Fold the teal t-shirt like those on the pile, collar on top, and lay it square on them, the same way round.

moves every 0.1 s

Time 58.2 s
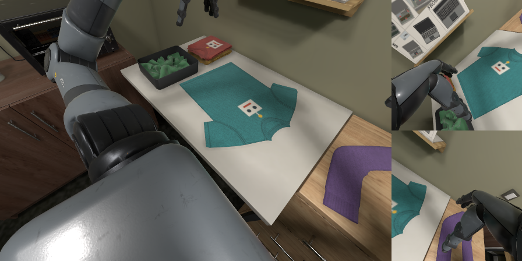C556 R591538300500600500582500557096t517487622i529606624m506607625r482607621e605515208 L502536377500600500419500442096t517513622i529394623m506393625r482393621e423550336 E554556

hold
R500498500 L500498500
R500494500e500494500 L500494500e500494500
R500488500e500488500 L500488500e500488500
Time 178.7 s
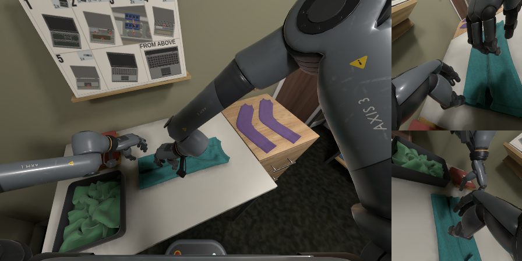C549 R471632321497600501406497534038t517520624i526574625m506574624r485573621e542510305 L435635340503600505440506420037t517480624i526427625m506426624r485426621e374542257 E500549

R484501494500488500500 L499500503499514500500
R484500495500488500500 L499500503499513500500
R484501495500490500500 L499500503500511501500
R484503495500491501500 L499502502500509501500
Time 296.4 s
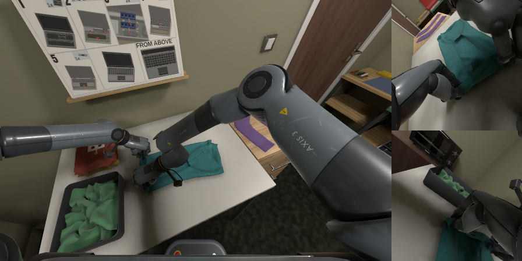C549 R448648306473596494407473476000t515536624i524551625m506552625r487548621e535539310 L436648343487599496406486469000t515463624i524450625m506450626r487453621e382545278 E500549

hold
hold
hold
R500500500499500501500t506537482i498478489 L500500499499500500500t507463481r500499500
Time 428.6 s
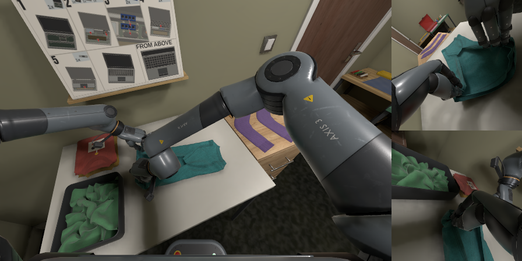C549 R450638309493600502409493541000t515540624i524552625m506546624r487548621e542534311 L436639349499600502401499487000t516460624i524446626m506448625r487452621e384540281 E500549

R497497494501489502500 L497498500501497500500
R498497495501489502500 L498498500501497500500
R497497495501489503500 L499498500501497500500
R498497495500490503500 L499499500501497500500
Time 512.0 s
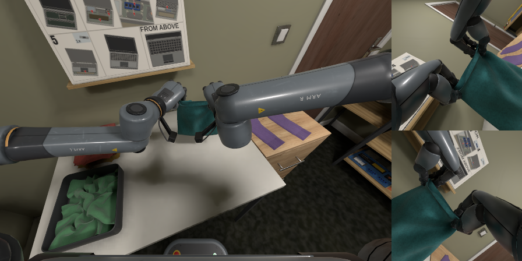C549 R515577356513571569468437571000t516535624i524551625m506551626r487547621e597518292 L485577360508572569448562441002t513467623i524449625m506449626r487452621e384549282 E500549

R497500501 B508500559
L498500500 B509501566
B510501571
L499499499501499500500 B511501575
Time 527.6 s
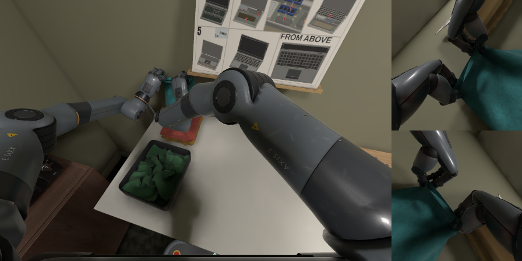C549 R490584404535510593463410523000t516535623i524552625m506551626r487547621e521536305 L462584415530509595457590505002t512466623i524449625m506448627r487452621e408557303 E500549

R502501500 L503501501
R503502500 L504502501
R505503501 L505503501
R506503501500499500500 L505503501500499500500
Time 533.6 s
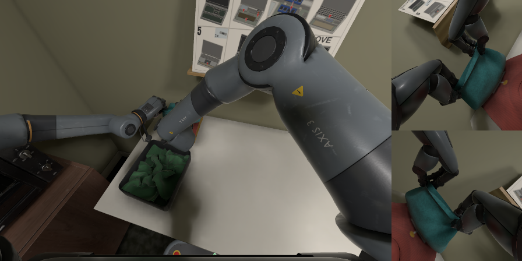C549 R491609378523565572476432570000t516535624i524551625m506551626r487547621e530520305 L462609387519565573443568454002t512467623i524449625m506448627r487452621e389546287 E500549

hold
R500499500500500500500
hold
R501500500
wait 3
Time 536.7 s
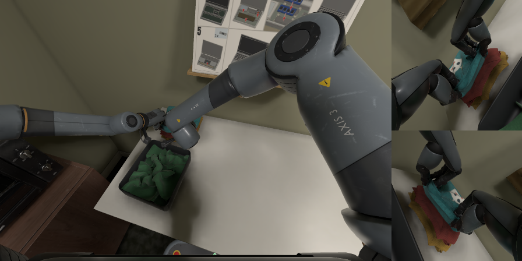C549 R490627365512593534482469593000t516535624i524552625m506551626r487547621e542521309 L461625374507593535437531429002t513467623i524449625m506449626r487452621e391538290 E500549

R500507498494499501500 L499507497494500501500
R500508498495500501500 L499508497495500501500
R501509498495500501500 L499509497495500502500
R501509498496500501500 L499510497495501502500
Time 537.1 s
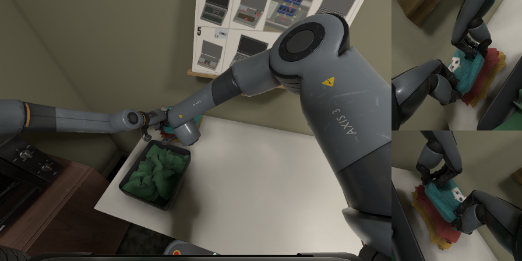C549 R490629365509596527483475595000t516535624i524552625m506551626r487547621e544521309 L461626374505596529436526427002t513468623i524449625m506449626r487452621e393535292 E500549

R500508497497500500500
R500508497 L499510497
hold
hold
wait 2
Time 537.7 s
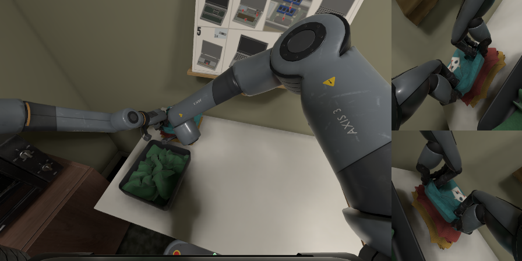C549 R490629365509596526483475595000t516535624i524552625m506551626r487547621e544521310 L461626374505596528436525427002t513468623i524449625m506449626r487452621e393535292 E500549

R500509498497499500500 L499511497497500501500t508463484
Rt504526489i499486494m500494495r499506500 L499511497496500501500t507473490i499514493m500506495r500494501
R500510498496500500500t502505498i500504499m500510500r499513500 L499511496t505493497i500496499m500491499r499489501
R500510497496500500500t501489500i502516500m500514500r498520500 L499512496495501501500t504508500i501484500m500487499r498480501
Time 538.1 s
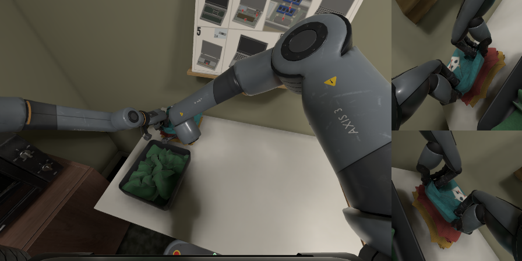C549 R490629365509597525483477596001t516537623i524554626m506553625r487553621e545521310 L461626374504596527436523427004t514467623i524446625m506446625r487447621e393535293 E500549

R500510497495500500500t501486501i502517500m500518500r499514500 L499511497495501501500t503511501i502483500m500483500
R499509499495499500500t500484501i502516499m500515499r499509500 L500510498495501501500t502512501i502484499m500484500r499489499
R499507501495499501500t501486501i501513499m500512499r500505500 L501508499495500502500t501506500i501486499m500486500
R501505501495500501500t501490500i501509498m500505499 L502505500495500502500t500501500i501489499
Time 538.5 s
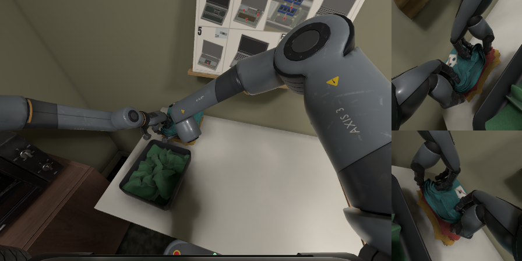C549 R490630363508598519483483597031t516525623i526572624m506572624r486568621e547521310 L461628372503598521436518425032t517478624i526431623m506429623r485431621e395533293 E500549

R501504499495500502500t501492500 L502502500495500502500i501492500m500495501r500499500
R500502498495500502500i500502500 L501502498494500502500t500495500i501494501m500495501
R500502497494500502500t500495501i500500501m500499501 L501502498493501502500t501486497i500503501m500501500
R499502497493500502500t500498501i500498501m500498501 L500501498493501502500t502477493i499511499m500506499
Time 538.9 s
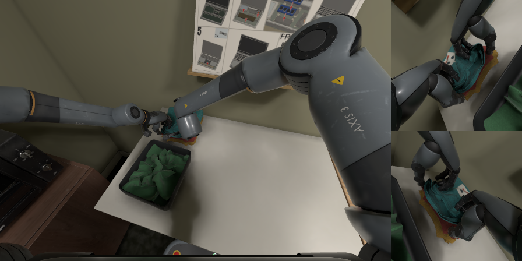C549 R490631362505599511484490598041t517518623i526577623m506574624r485570621e549521310 L461628371501599513435510424032t517472623i526425623m506424624r485430621e398530295 E500549

R498502497493500502500t500500501i500496501m500497501 L500502496493500503500t503471489i499517497m500509498
R498502496493500502500t500504500i499494501m500497500 L499503495493500503500t502481493m500507499
R498504495492499501500t500505500i499493501m500497500 L497504494492500502500t500494499i499510499m500504500r500502500
R498505494492499501500t500505500i499491500 L496505494492500502500t499502502i500506500m500502501r500503500
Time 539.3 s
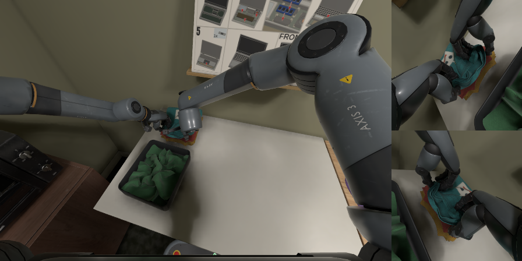C549 R489629362502600503484498599037t517520624i526577625m506571625r485570621e551521310 L460627370498600504435502424006t519453618i526431623m506431623r485430621e400526297 E500549

R498506493492499501500i499490500m500498500r500500499 L497506494493501503500t499505503i500505500r500504500
R498507492492499501500i499494499r500499500 L497507493493501503500t499506503i500504500r500503500
R497508492492499501500t500509498i499491498m500496499r500495500 L496507492492500503500t499506502i500503500m500501500r500502500
R497508491492499501500t501514497i499488498m500495499 L496507492492500503500t500505502m500500501r500502500
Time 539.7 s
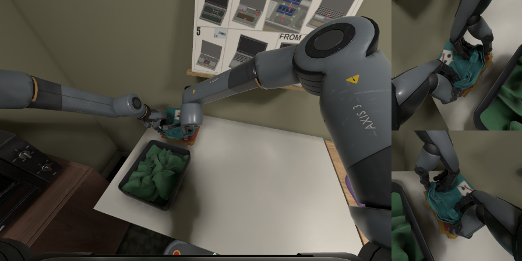C549 R488629360499600495484505599031t517525624i526576625m506569625r485569621e554522310 L460626368496600496436494424014t517461621i526430624m506431623r486434621e403523298 E500549

R498508491492500501500t500510497i499490498 L497508492493501503500t500504501i500503500e504502504
R499508492492500501500t500502499i499493499m500499500r500498500 L497508492493501503500t500504501i500502500e503502503
R499508492492499500500t500497501r500498500 L496508492493501503500e505501504
R499507491493499500500t500495501i500497500 L497508491493501503500t500503501e505501504
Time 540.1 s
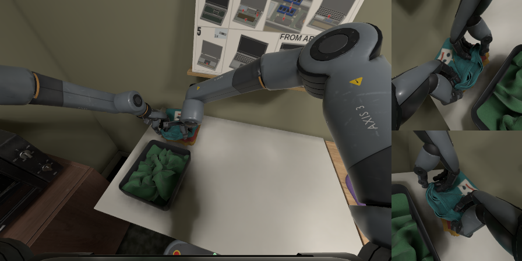C549 R488629358497599488484512598018t517534621i526571624m506565624r486565621e558524311 L460626366494599490436488424019t517465623i526429625m506431624r486436621e404523298 E500549

R499507491493499500500t500496501i500498500 L497508491493501502500i500502500e505500504
R498508491493499500500t499496501r500499500 L496508492493501502500e505501504
R498508492494500500500 L496508493494501502500e505500503
R498508492495500500500t500498501 L497508493495500502500m500499500e505500503
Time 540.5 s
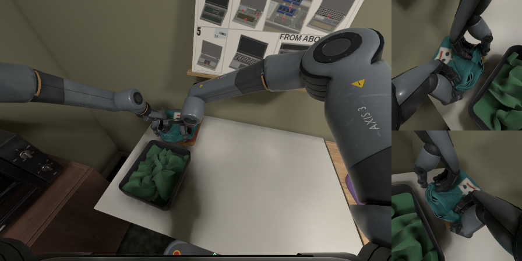C549 R487628356495598481484518597024t517528623i526571624m506565624r486563621e559525311 L459626364492598482435481426021t517468624i526430624m506432624r486436621e405522299 E500549

R499508494496499500500 L497508494496500502500e503501503
Ri500499501m500501501
Rt500499500 Lt500501500
hold
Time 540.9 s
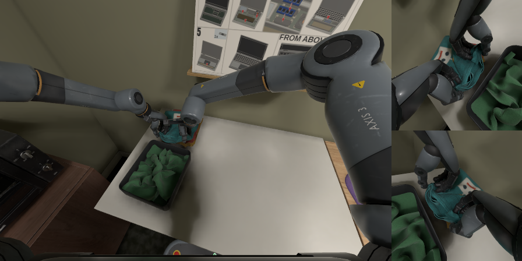C549 R487629355494598479483520597024t517527623i526570624m506565624r486563621e560526311 L459626363491598480436479426020t517468624i526431624m506432623r486436621e406522299 E500549

Ri500499500r500499500
hold
hold
hold
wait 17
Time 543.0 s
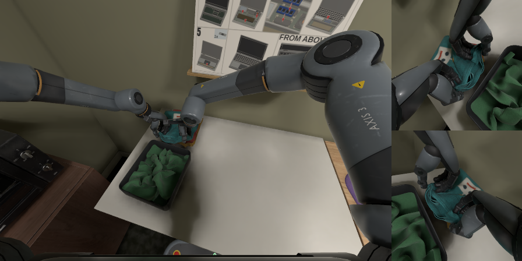C549 R487628355494598479483520596024t517527623i526570624m506564624r486562621e560526311 L459626363491598480436479426021t517469624i526431624m506433623r486436621e406522299 E500549

hold
hold
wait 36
Rt500502500m500501501 Lt500498499m500498501
Rt501512497i500494499m500499499 Lt501488497i500505499m500501501
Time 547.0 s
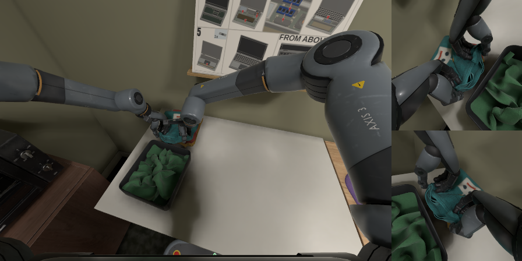C549 R487629355494598479483520596023t517528623i526569624m506563624r486562621e560526311 L459626363491598480436479426019t517468623i525432624m506433623r486436621e406522299 E500549

Rt502523493i499487497m500495498 Lt502477491i499512497m500504499
Rt504532486i498481494m500492496 Lt504469485i499518494m500507498
R502507498498500499500t503524489i499484495m500493498r500499500 Lm500507498r500501500
Ri499487496m500493499 Lt503479490i499515495
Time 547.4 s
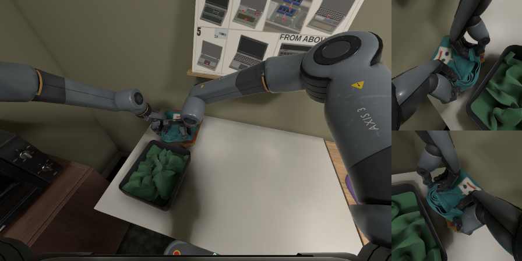C549 R487629355495597478483520596000t518545618i525561622m506560622r486561621e560527311 L459626363491598480436479426003t518455619i525436623m506436622r486436621e406522299 E500549

Rt503518492i499486496r500499500
Rt503519491i499485495m500492497r500498500 Lt503479489i499516495r500501500
R501506499t503520490i499484495m500491497r500497500 Lt504479489i499517495m500507498r500502500
Rt503521489i499483494m500490496r500497500
Rm500490497r500497500 Lt504478488m500508498
Rm500490496 Li499517494r500501500
Rt503522489i499483493r500498500
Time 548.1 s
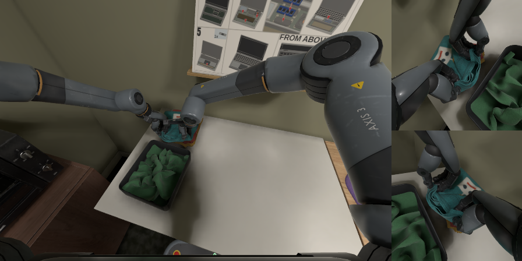C549 R487629355495597478483521596000t517544619i525560623m506559624r487556621e560527311 L459626363491598480436479426002t517455620i525436624m506437623r486439621e406522299 E500549

Rm500490496
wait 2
Rm500489496 Li499518494
Lt504477488
R502506499499500499500t504523488i499482493 L498507500500500501500
R502506499500500499500r500499500 Lm500508498r500501500
R502506500501500498500 L498507501501500500500
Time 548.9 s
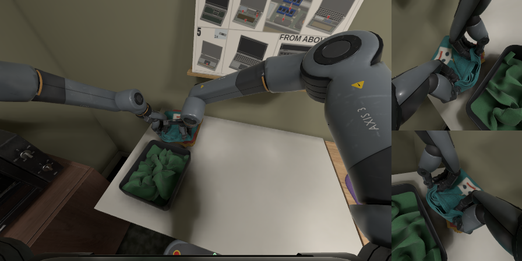C549 R487629355495598479483519597000t517544620i525560624m506558624r487555621e560526311 L459626363491598481436480426002t517455620i525437624m506437623r486440621e406522299 E500549

R503506501502500498500 L498507503502500500500t504476487
R503506501502500498500m500489495 L498507504503500500500m500508497
R503506502502500498500 L498507504503500500500
R504506503503501498500 L499507505503500500500i499518493r500501500
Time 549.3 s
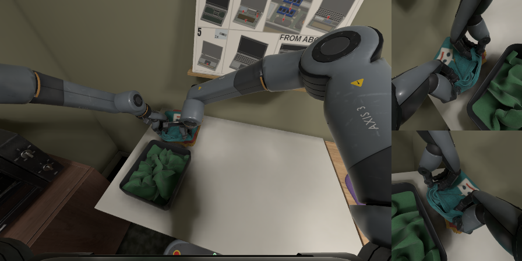C549 R487629356496599484483515597000t517544620i525560624m506558624r487554621e559525311 L459627364493599485435484425002t517455620i525437624m506438623r486440621e405522299 E500549

R505505504503501498500 L500506506503500500500
R505505504503500498500 L500506507504500499500
R505505504503500498500e493495499 L500507507504500499500m500508497
R504505504503500498500 L500506507504500500500
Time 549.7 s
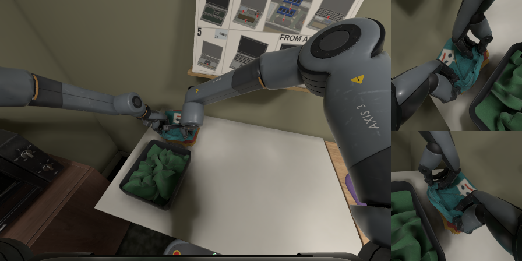C549 R488629356498599489483510598000t517544620i525560624m506558624r487554621e557523311 L459627366494599491435489425002t517455620i525437624m506437624r486441621e404523299 E500549

R504505505503500498500 L501506507503500500500
R504505505503501498500 L501506507503500500500
R504504504503501498500t504524488 L500506506503500499500
R504504504503500498500 L500506505503500499500
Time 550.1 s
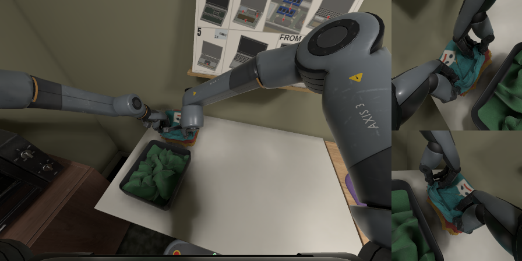C549 R489629357499600493484506598000t517544620i525560624m506558624r487554621e555521310 L460627367495600495435493424002t517455620i525437624m506437624r486441621e403524298 E500549

L500506505502500500500
Ri498482493m500489495r500499500 L499506505
Rt504524487
Ri498481493
hold
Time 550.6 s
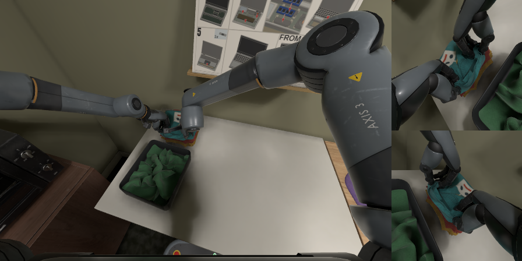C549 R489629357500600495483505598000t517544620i525559624m506558624r487553621e554521310 L460627368496600497435495424002t517455620i525437624m506437624r486441621e402525298 E500549

Rm500488495
Rt504525487r500499500
R502505503i498481492
hold
R502505503500500499500
Rt504526486
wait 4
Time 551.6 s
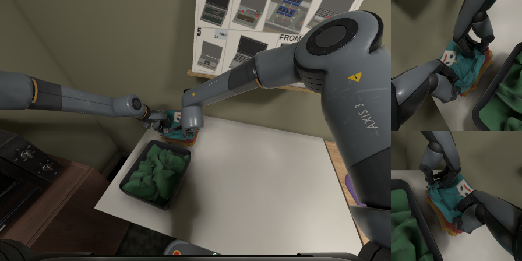C549 R489629357500600496483504598000t517544621i525559624m506557625r487553621e554521310 L460627368496600497435495424002t517455620i525437624m506437624r486441621e402525298 E500549

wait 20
L499506502
hold
hold
hold
hold
hold
R502504501500500499500 L499505502501500500500
R502503501501500499500
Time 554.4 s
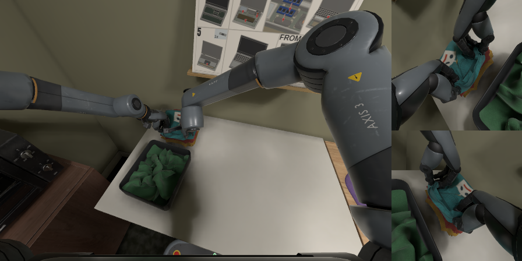C549 R489629358500600496483504599000t517544621i525559624m506557625r487553621e554520310 L460627368496600497435495424002t517455620i525437624m506437624r486441621e402525298 E500549

R502502501502500499500 L499503501502500500500
R501501501502500499500 L499502501502500500500
R501500500502501498500 L499501501503500500500
R501499500503500498500 L499500501503500500500
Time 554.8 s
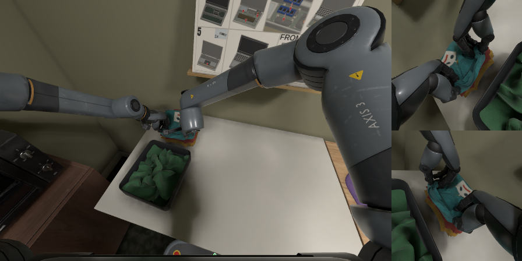C549 R489629357501600499484501599000t517544621i525559624m506557625r487553621e553519309 L460626368497600501435498424002t517455620i525437624m506437624r486441621e401524296 E500549

R501498500503500499500 L499499500503500499500
R500497499503500499500 L500499500504500499500
R500497499503500499500 L500498500504500499500
R500497499503500499500 L500497500503500499500
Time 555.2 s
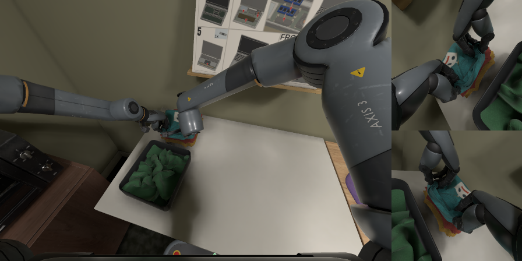C549 R489628357502600503483497599000t517544621i525559624m506557625r487553621e552517308 L460626367498600505435502424002t517455620i525437624m506437624r486441621e399524294 E500549

R500497499503500499500 L500498499503500500500
R499497499503500499500 L500498500503500500500
R500498499502500499500 L500498500502500499500
R500499499502500499500 L500499499
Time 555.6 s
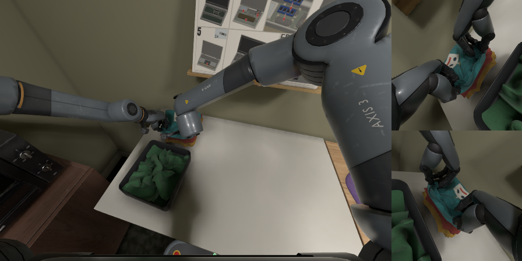C549 R489626356504600508483493598000t517544621i525559624m506557625r487553621e550516308 L459624367499600509435506424002t517455620i525437624m506437624r486441621e398524293 E500549

R500499500 L500499499501500500500
hold
hold
hold
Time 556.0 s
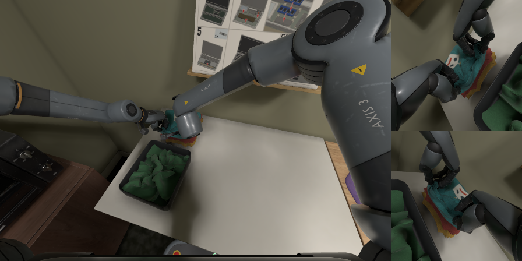C549 R489626356504600509483492598000t517544621i525559624m506557625r487553621e550516308 L459624367499599510435507424002t517455620i525437624m506437624r486441621e398523293 E500549

L500501500
hold
hold
hold
R501500501 L501500501501500500500
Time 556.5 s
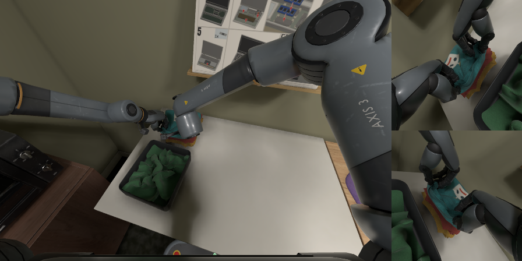C549 R489626356504600509483492598000t517544621i525559624m506557625r487553621e550516308 L459624367499599511435507424002t517455620i525437624m506437624r486441621e398524293 E500549

R501500502501500500500 L501500502
R501501502 L501500503501500500500
R501501502501500500500 L501500503501500499500
R501500503501500499500 L501500503501500499500
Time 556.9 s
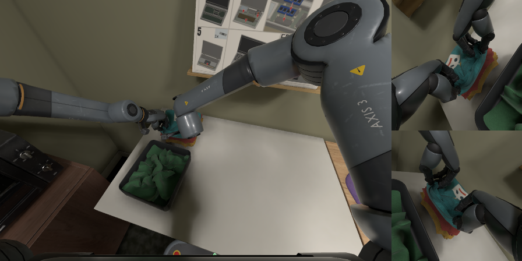C549 R490626358504599510484490598000t517544620i525559624m506557625r487553621e550516308 L460624368500599512435509424001t517455620i525437624m506437624r486441621e398524293 E500549

R501500503502500499500 L500500504502500500500
R501500503 L501500504502500500500
R501500503501500500500 L501500504
R501500504502500500500 L501500504501500500500
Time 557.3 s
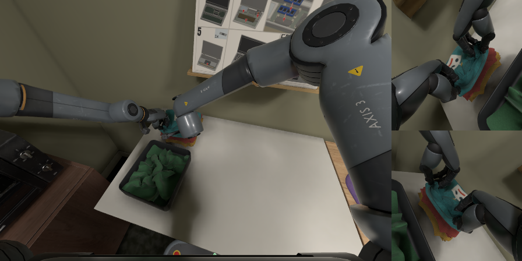C549 R490626359505599512483489598000t517544620i525559624m506557625r487553621e550516308 L460624370500599514435511425001t517454620i525437624m506437624r486441621e398525294 E500549

R501500504502500499500 L501500504502500499500
R501501503 L501500504502500499500
R501500503501500499500 L501501504
R502500503502500500500 L502500504502500500500
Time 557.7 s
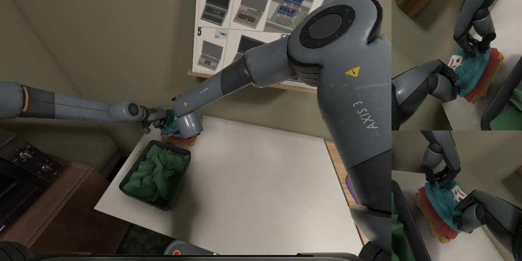C549 R491626361506599515483486598000t517545620i525559624m506557625r487553621e549517308 L461624372501599516435513425001t517454620i525437624m506437624r486441621e398527294 E500549

R502500503 L501500503
R501501503501500500500 L501500503
L501500503501500500500
R501500502501500499500 L500500503
